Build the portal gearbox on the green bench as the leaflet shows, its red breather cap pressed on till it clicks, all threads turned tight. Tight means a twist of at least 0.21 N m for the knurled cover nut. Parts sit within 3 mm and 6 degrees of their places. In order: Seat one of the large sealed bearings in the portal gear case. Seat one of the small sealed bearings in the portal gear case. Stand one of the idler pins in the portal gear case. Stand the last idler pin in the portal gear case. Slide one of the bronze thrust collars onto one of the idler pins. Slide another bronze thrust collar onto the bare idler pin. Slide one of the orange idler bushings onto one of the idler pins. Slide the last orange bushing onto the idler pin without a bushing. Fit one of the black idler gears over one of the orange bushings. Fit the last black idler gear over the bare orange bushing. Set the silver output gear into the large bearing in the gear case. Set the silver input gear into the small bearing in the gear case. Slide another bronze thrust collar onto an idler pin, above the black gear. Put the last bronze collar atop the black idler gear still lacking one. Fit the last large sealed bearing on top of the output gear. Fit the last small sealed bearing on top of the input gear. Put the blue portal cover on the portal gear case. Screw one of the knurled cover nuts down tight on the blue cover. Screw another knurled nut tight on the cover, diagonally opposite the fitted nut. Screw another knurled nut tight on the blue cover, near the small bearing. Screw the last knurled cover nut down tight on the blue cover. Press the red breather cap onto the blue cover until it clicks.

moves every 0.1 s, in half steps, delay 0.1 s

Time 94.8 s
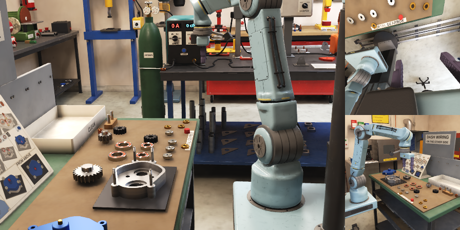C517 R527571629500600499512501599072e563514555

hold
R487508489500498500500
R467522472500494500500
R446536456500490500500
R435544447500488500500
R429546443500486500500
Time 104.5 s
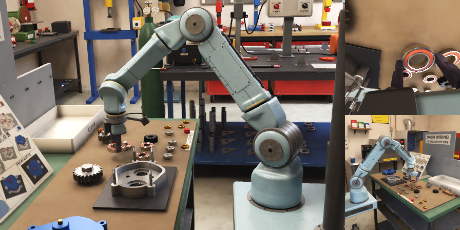C517 R454627567500600500464500593061e522528557

R519452433500512500500
R522464415500518500500
R524470405500522500500
R525472399500524500500
R525472401498522500500
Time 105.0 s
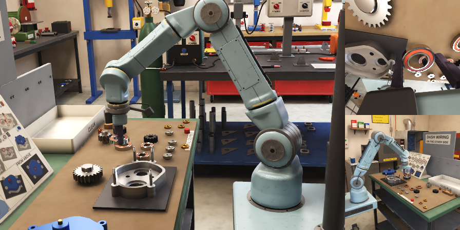C517 R460615545500600500478500598061e530520543

R525472401498522500500
R525472403500522500500
R525472403500522500500
R525472401500522500500
R526476405500522500500
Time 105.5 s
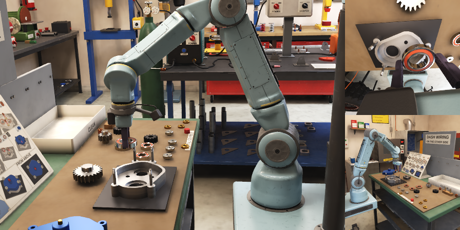C517 R467608518499600500500500600061e537516532

R524486413500518498500
R515512445498510500500
R505534478498504500500
R500534496
R498522500
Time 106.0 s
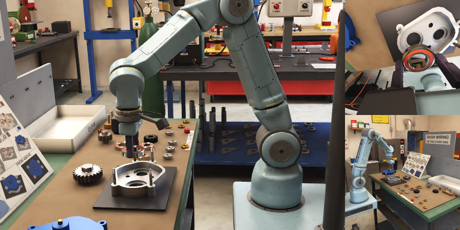C517 R471610503500600500511500599061e536517528

R500508500
hold
hold
hold
R502514510
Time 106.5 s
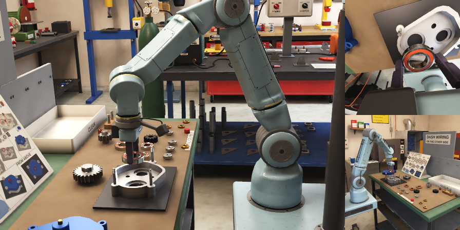C517 R471612503500600500511500599061e535517528

R507532518
R505546514e478510511
R502550504
R498546500
R500536500
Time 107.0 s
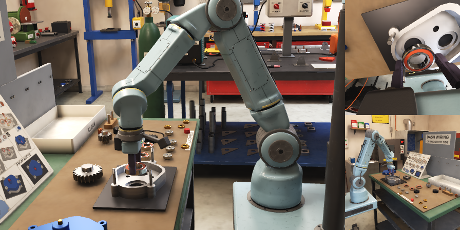C517 R472624505500600500511500599061e529519529

R500526500
R500516500
R500506500
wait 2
R500500500
R500504498
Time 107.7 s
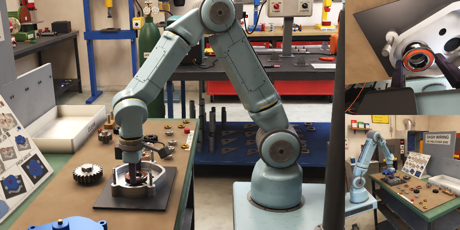C517 R472628505500600500511500599061e527521529

R500508498
R500510500
R500510500
R500508500
R500508500
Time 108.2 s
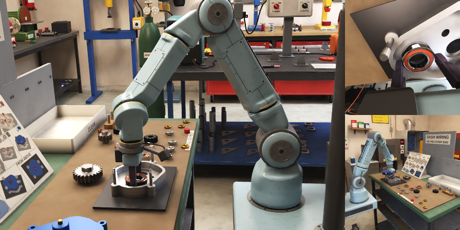C517 R472630505500600500511500599061e525522529

R500508500
R500508500
R500508500
R500508500
R500510500
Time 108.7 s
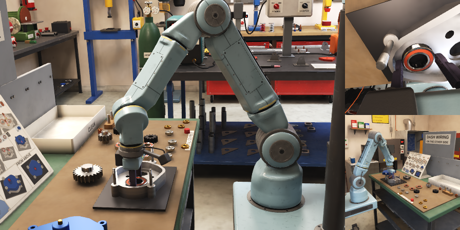C517 R471633505500600500511500599061e523523528

R502508500
hold
hold
R502502500
R502500500500500500510
R502500500500500500506
